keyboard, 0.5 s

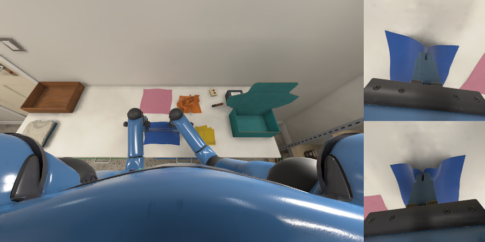R -32 781 331, -1 100 4, -1 4 -100, 2. L -247 780 332, 0 100 5, 1 -5 100, 2. Base. Head 0 63. Camera 846, 0 89 46, 100 0 0

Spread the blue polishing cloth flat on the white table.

R> d1 r49 w21 i3 x2 L> r48 w21 i3 x2
